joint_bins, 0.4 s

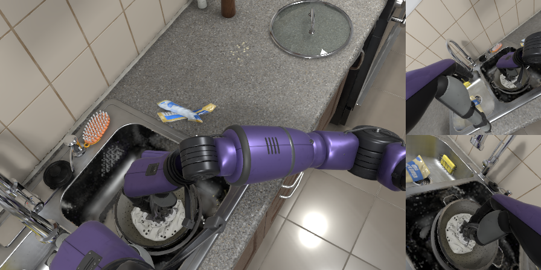R joints 58 29 -47 95 41 -79 26, 882 -199 860, 0 0 -100, 94 33 1, 5, tips 31 65 217, 38 103 223, 7 89 218, -22 88 213, -48 92 191. L joints 104 17 -75 103 65 -102 80, 729 3 1167, 0 0 -100, -100 0 0, 168, tips 26 19 216, 37 -182 218, 7 -183 219, -22 -184 213, -49 -181 180. Torso joints 412. Camera 460 16 1902, 36 -39 -85, -84 -54 -10

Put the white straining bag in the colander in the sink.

128 128 128 128 128 128 128 1 128 128 128 128 128 128 128 128 128 128 128 128 128 128 128 128 128 128 128 128 128 128 255 128 128 128 128 128 128 128 128 128 128 128 128 128 128 128 128
